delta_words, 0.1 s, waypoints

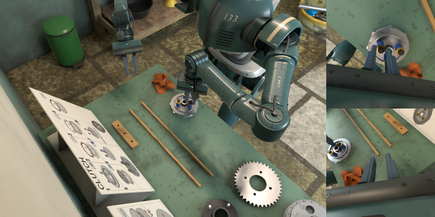R -121 768 726, 18 65 -74, -97 1 -23, 22. L 109 822 630, -1 100 -1, -97 0 26, 19. Base. Camera 889, 0 81 58, 100 0 0

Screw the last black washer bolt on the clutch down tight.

R right 0 open 1 L near 1 ccw 1 B500500500
